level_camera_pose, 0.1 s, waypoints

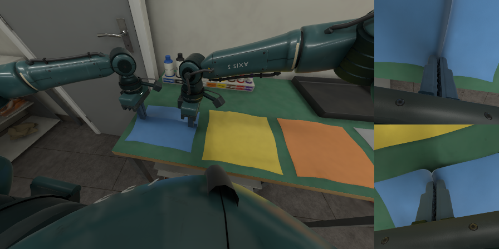R 16 355 318, 0 100 0, -23 0 -97, 2. L -178 355 361, 1 100 -1, -24 -1 -97, 2. Base. Head 12 49. Camera 389, 0 75 66, 100 0 0
R504589330500600500477500403002 L456589340501600499476499403002 B500500500 E500500

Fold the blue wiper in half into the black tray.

R504571329500600499480499402001 L456571340501600500479500402002 E501500
